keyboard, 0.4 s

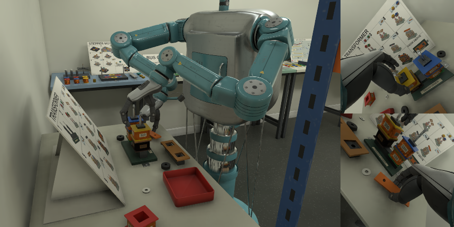R -80 430 977, -3 100 -2, -80 -3 -60, 25, tips 15 26 124, 22 65 125, 4 66 126. L -96 312 799, 0 100 0, 92 0 38, 69, tips 15 -5 125, 21 -89 126, 4 -89 125. Base. Camera 451, 1 34 94, 100 -2 0

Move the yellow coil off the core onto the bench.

R> x15 L> d1 f10 w1
